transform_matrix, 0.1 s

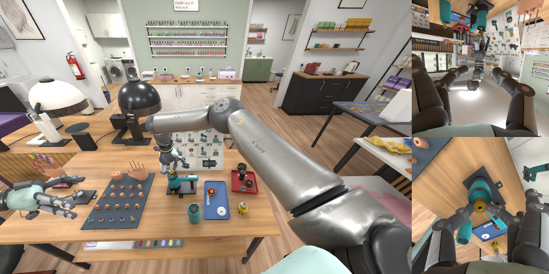R 643 -60 156, 0 -1 -100, 60 -80 1, 19, tips 0 -20 145, 23 83 143, 0 17 146, -23 78 145. L 584 267 294, 16 -93 -34, 98 17 0, 44, tips 0 31 145, 23 -101 131, 0 -30 147, -23 -101 131. Base. Head -24 36. Camera 136 -32 728, 74 -32 -59, -40 -92 0
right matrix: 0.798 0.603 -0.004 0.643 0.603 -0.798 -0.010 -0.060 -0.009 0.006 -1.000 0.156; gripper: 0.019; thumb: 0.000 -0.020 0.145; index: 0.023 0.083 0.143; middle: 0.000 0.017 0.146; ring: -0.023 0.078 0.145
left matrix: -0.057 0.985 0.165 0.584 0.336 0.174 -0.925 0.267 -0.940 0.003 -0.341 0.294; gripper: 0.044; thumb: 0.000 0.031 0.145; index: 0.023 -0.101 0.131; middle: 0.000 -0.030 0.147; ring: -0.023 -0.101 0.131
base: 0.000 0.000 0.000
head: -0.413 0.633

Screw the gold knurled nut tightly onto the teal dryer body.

right matrix: 0.798 0.602 -0.004 0.643 0.602 -0.798 -0.011 -0.061 -0.010 0.006 -1.000 0.146; gripper: 0.005; thumb: 0.000 -0.006 0.140; middle: 0.000 -0.003 0.137
left matrix: -0.057 0.985 0.165 0.584 0.337 0.175 -0.925 0.267 -0.940 0.003 -0.342 0.294; index: 0.023 -0.103 0.128; ring: -0.023 -0.103 0.129
head: -0.410 0.633
